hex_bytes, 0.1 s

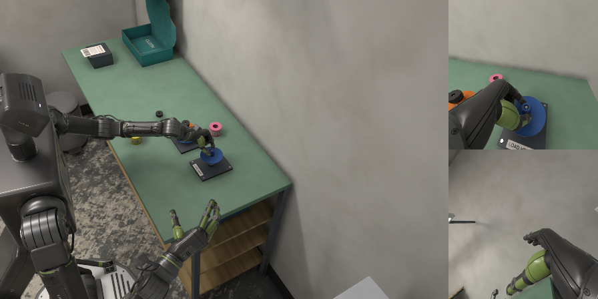R -33 893 632, -2 -4 100, 92 -40 0, 96, tips 15 -12 123, 21 106 124, 4 106 125, -13 107 122, -28 104 102. L 16 1205 1150, 50 83 -24, -43 0 -90, 8, tips 15 -29 124, 16 -60 126, 7 -45 62, -11 -43 56, -22 -42 51. Base. Camera 1301, 4 72 69, 100 -6 0

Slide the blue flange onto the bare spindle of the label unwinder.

8008008008008008000008008008008008008008008008008008008008008008007BC803864800800800FFF800800800800800800800800800800800800800800800800800800
